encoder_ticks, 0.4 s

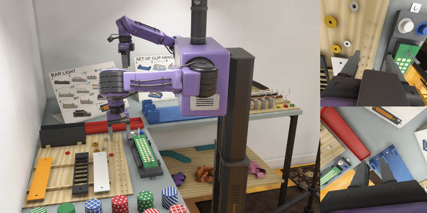R joints 147 98 55 122 -25 -146 -79, 365 -420 1130, 0 -1 -100, -25 -97 1, 32. L joints 92 7 66 97 -66 -79 31, 384 -50 891, -5 0 -100, -98 -17 5, 66. Torso joints 819. Base. Camera 254 1282 1540, -4 -93 -36, -100 4 -1
3718,3164,2677,3439,1758,382,1146,32,3097,2130,2802,3155,1302,1153,2400,66,819,0,0,2048

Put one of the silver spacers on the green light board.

3717,3164,2676,3439,1757,383,1146,32,3030,1945,2843,2823,1346,1095,2279,66,820,0,0,2048
